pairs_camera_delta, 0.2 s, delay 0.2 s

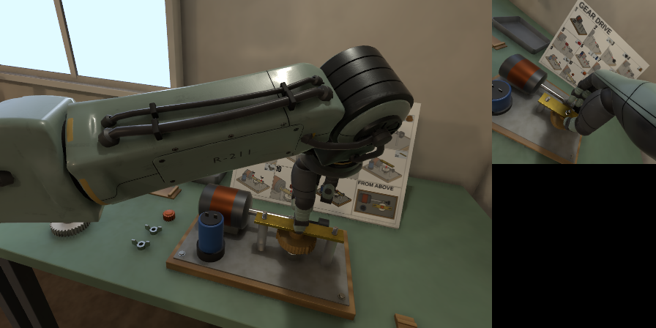R 96 84 459, -8 88 48, 26 -44 86, 37, tips 19 28 148, 30 84 150, 8 84 150, -13 48 80. Camera 410, 7 -88 -47

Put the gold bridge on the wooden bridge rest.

position x=-2 y=+20 z=+11 rotation rx=-0.4 ry=+0.2 rz=-0.2 grip=-10 thumb thumb_x=+0 thumb_y=+6 thumb_z=+0 index index_x=+0 index_y=-7 index_z=+0 middle middle_x=+0 middle_y=-7 middle_z=+0 ring ring_x=+0 ring_y=+0 ring_z=-1
